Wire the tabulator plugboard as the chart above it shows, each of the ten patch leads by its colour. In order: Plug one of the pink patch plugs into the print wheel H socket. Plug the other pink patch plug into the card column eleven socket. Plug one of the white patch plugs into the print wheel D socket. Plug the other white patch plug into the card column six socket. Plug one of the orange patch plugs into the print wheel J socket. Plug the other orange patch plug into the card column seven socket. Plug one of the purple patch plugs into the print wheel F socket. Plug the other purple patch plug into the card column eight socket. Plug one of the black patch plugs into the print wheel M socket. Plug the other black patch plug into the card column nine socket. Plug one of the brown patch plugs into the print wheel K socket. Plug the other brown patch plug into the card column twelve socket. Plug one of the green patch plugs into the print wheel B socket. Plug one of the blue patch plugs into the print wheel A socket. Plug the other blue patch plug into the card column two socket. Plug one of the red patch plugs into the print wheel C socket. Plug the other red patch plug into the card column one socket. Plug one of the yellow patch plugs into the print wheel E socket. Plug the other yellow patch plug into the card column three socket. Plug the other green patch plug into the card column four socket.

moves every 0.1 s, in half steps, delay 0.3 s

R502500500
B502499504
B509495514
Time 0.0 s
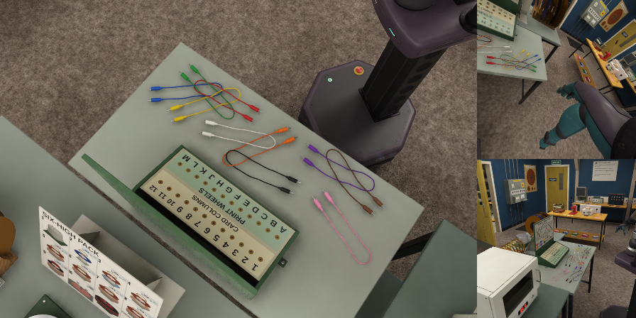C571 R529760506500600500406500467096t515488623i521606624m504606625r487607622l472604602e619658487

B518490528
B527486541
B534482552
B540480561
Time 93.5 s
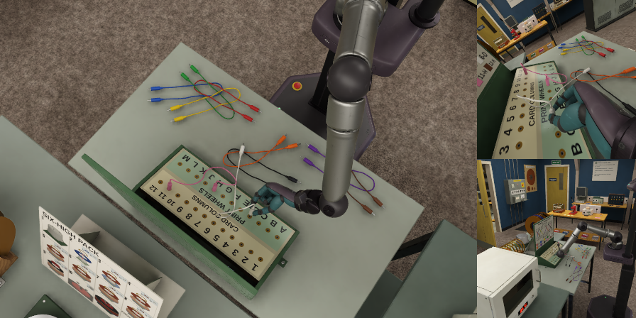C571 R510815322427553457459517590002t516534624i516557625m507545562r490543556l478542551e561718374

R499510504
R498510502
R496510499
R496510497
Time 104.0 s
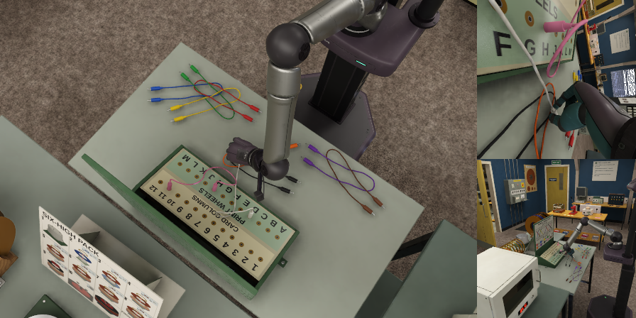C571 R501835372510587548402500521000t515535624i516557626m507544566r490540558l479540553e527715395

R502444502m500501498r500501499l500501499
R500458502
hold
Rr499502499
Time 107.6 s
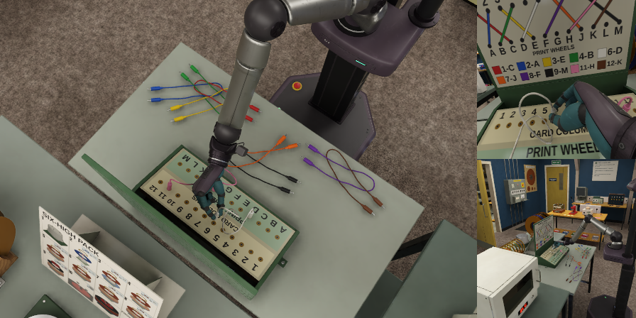C571 R483807316525558423419468450001t516536624i516558626m507545562r489543556l478542551e515714411

R499504494
R499506494
R499508496
R498510498
R498510498
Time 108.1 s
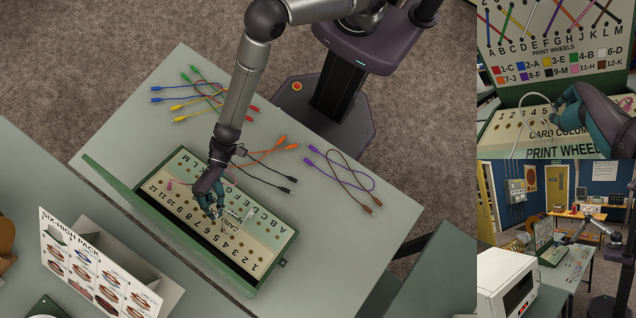C571 R482808315524558422419468450001t516536624i516558626m507545562r489543556l478542551e515715410

R498512498
R500510500
hold
R500504502t502518494i504481492
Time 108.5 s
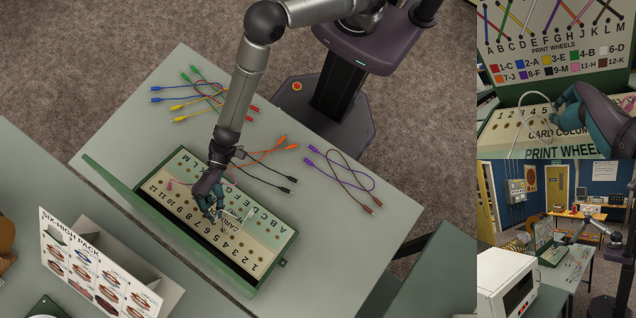C571 R482809315524558422419468450001t516536624i516558626m507545562r489543556l478542551e514717410

hold
hold
hold
hold
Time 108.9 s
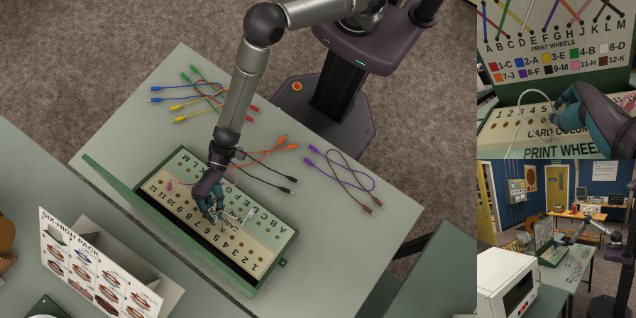C571 R482811314524558422419468450001t517536624i518557626m507545562r489543556l478542551e514718409

R500500500t501521492i499477490
R498502502t501522492i499477489
R498508502497500504500t502522491
R498514502495500505500
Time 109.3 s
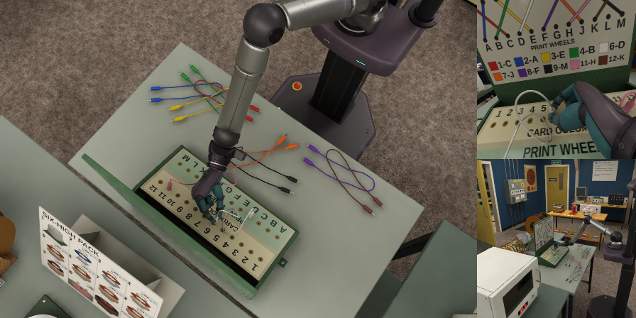C571 R482811315525558423419468450000t517536624i521557626m507545562r489543556l478542551e514718409

R500518500495502507500
R500518500495502507500
R502514500497502508500
hold
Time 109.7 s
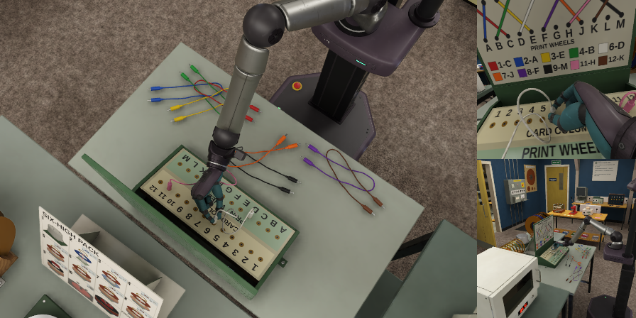C571 R481812315523557422420466451000t518536624i518557626m507545562r489543556l478542551e514720409

R502512500
Rt499521492
hold
hold
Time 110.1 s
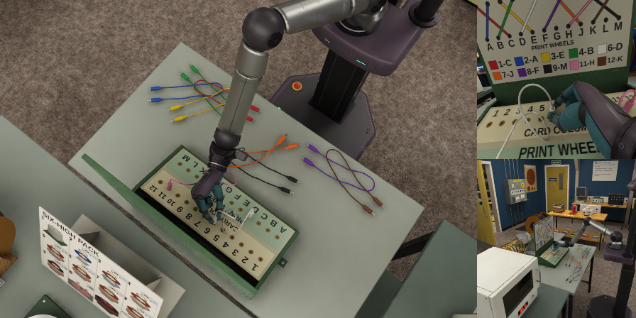C571 R481812314520556420421462453000t520536624i518558626m507545562r489543556l478542551e514721408

R504516501500500502500
R504520503497500504500
R504522503497500506500t497520492
R504524501
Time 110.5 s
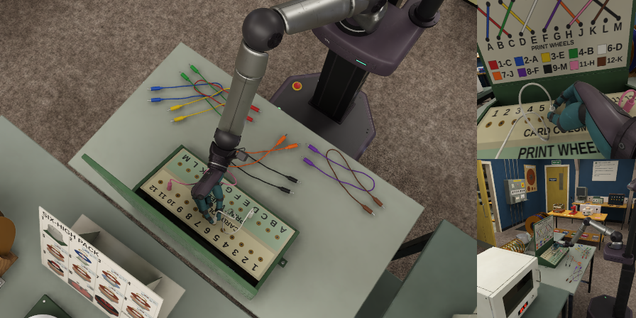C571 R481813314520556420421461453000t520536624i518558626m507545562r489543556l478542551e513722408

hold
hold
R502516500502500500500
hold
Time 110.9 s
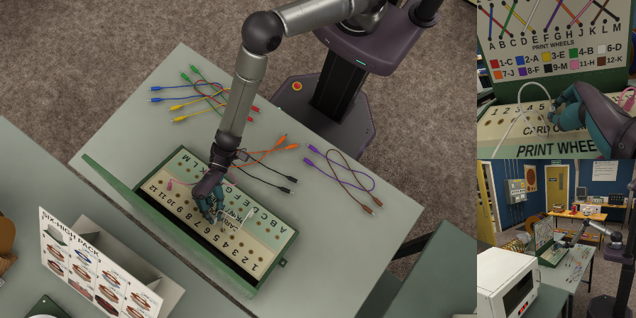C571 R481814314519555418422458454000t520536624i518558626m507545562r489543556l478542551e513724408

hold
R502502502507500495500
R504490503510500489500
R504490503510500489500
Rt498515495i501481493
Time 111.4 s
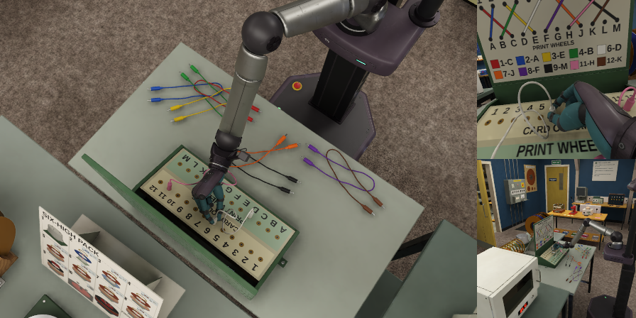C571 R481814314519555418422458454000t520536624i518558626m507545562r489543556l478542551e513724408

Rt500505499i500494498
Rt502499500i501501500
Rt503497500i502503500
R502496502t502495500i501504500
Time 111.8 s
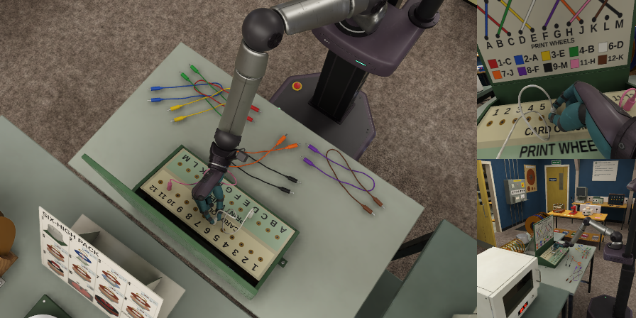C571 R481813314521557421420463452001t517535624i516558626m507545562r489543556l478542551e514721409

Rt499494500i499505499m500499505r500498504l500499504
Rt497496500i498504499m500498507l500499503
Rm500498508r500498507l501498506
Rt498500500m499500506r500500504l501499503
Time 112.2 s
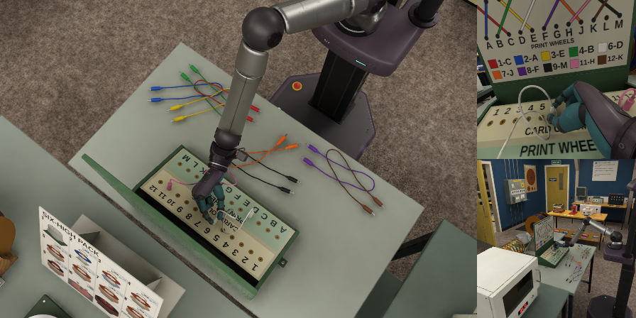C571 R482813315521557421420464452008t519531624i518563626m507545563r490543556l478541552e514720409

Ri499500500m500500502r500500504l500500503
Rt499500500m500500502l500500502
Ri499499500m500500502r500500502
Rr500500502
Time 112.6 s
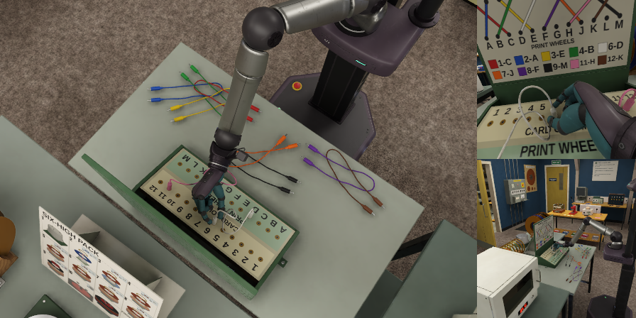C571 R482813315522557421420464452010t516529624i516566625m506543571r490541563l478540557e514720409

Rm500501502l501500501
Rr500499501
R499494508
R498488518
R501478536504498503500
R508468558513496508500
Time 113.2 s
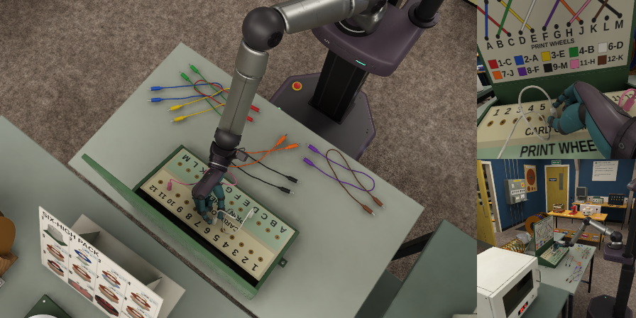C571 R482813315522557421420464452010t516529624i515565625m507543574r490540566l479539559e514720409

R519464569530490516500
R529464569551484529500
R538472562566474537500
R543478556575468542500
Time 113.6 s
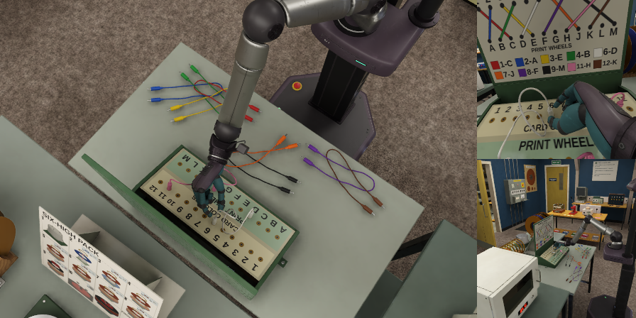C571 R482809322521563425422464448010t516529624i515565625m507544574r490540566l479539559e515712412

R547486555581470543500
R551490557585478544500
R558496560586492538500
R566504567587508532500
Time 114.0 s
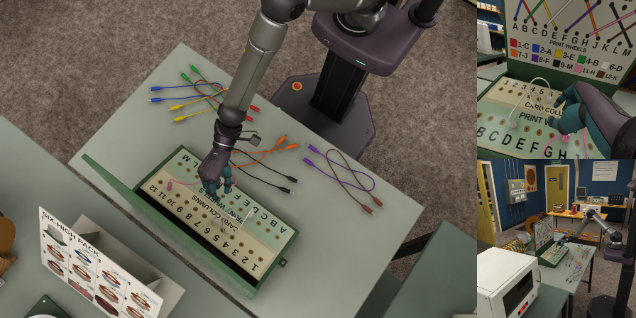C571 R489806333513590459439474425010t515529624i515565625m507544574r490540566l479539559e528693411

R573512572582528523500
R576518577573548516500e649488425
R576520579561566512500e630508431
R572524578553578513500e603524437
